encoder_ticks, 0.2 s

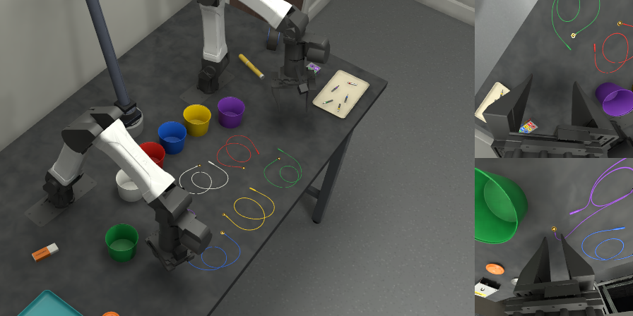R joints 4 22 98 60 91 19, 377 -262 36, 0 -1 -100, 25 97 -1, 26. L joints -14 -8 117 60 81 113, 365 308 116, 22 -11 -97, -79 -60 -11, 75. Camera 981 -938 1457, -35 56 -76, 78 62 10
2099,2298,3160,2736,3078,2265,26,1887,1961,3375,2733,2968,3338,75

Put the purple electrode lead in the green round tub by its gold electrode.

2099,2318,3175,2717,3072,2266,26,1887,1961,3375,2733,2968,3338,75
